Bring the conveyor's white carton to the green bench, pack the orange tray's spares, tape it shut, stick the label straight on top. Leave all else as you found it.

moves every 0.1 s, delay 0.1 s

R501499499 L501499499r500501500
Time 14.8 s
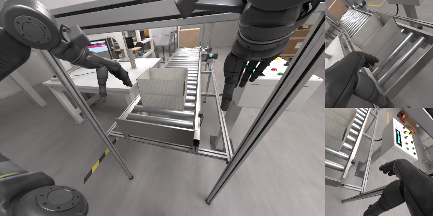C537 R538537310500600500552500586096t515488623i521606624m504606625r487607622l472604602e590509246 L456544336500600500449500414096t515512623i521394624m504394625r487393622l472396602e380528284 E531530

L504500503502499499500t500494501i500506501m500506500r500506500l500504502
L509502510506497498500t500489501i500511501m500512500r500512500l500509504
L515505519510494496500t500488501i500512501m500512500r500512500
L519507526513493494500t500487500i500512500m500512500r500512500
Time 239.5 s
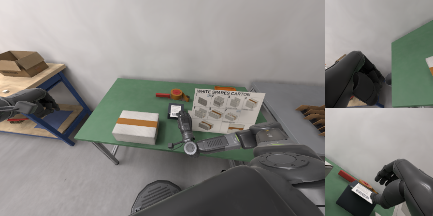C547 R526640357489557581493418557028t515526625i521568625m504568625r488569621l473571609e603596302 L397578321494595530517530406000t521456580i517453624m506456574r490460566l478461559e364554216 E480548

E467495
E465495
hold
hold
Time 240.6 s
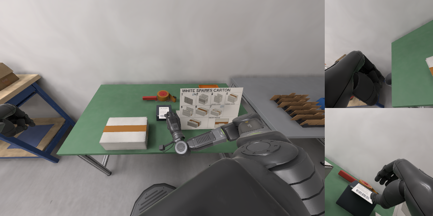C546 R508640359478557579485418555028t515526625i521568625m504568625r488569621l473571609e591597315 L386578305490595529530530410000t521456580i517453624m506456574r490460566l478461559e368554197 E472546

R497531511
R496532515500501500500
R496524518
R495513520e488504506
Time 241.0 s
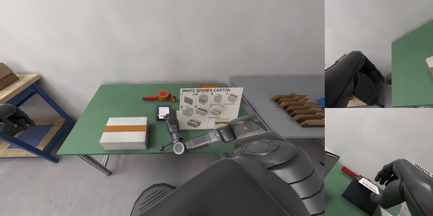C546 R506652364478557579485418555028t515526625i521568625m504568625r488569621l473571609e585602315 L386578305490595529530530410000t521456580i517453624m506456574r490460566l478461559e368554197 E472546

R495504519
R496501517
R497499513
R498499510
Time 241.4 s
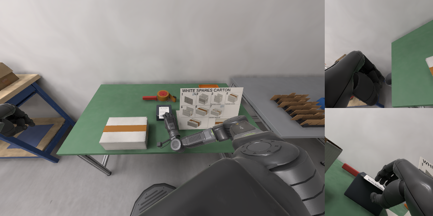C546 R504654371479557579485418555028t515526625i521568625m504568625r488569621l473571609e583602317 L386578305490595529530530409000t521456580i517453624m506456574r490460566l478461559e368554197 E472546

R499499505
R500499502
hold
hold
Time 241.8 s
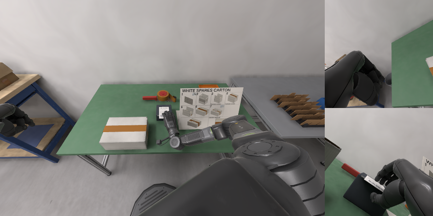C546 R504654373479558579485418556028t515526625i521568625m504568625r488569621l473571609e582602317 L386578305490595529530530410000t521456580i517453624m506456574r490460566l478461559e368554197 E472546

Rt500503500i500497500m500497500r500498500l500497500
Rt500506500i500495500m500495500r500496500l500495500
Ri500495500m500495500r500496500l500495500
Rt500505500i500495500m500495500r500496500l500495500
Rt500505500i500495500m500495500r500496500l500495500
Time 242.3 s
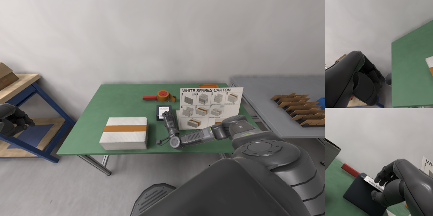C546 R504654373479557579485418556016t515532625i521563626m504563625r488565621l472565609e582602317 L386578305490595529530530409000t521456580i517453624m506456574r490460566l478461559e368554197 E472546

Rt500505500i500494500m500495500r500496500l500495500
Rt500505500i500494500m500495500r500495500l500495500
Rt500505500i500494500m500495500r500495500l500495500
Rt500505500i500494500m500495500r500495500l500495500
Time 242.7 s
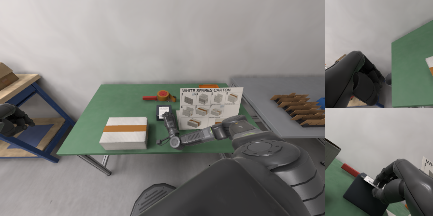C546 R504654373479557579485418556006t515537625i521557626m504557625r488560621l472560609e582602317 L386578305490595529530530409000t521456580i517453624m506456574r490460566l478461559e368554197 E472546

Rt500506500i500499500m500499500r500495500l500495500
Rt501509497i500494498m500497498r500493500l500494500
Rt501510496r500493500
Rt501509497i499491497m500494498r500493500l501495500
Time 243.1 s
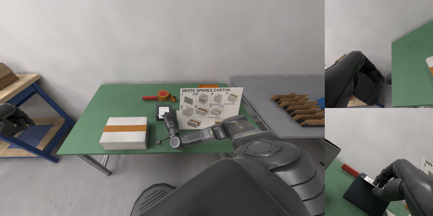C546 R504653373479557579485418555003t515539625i521556626m504557626r487553622l472553609e582602317 L386578305490595529530531410000t521456580i517453624m506456574r490460566l478461559e368554197 E472546

R500498501i499491497r500498499
R500494501t501510497r501497499
R500489502t501511496r501497498
R500485503t501511496i499491497
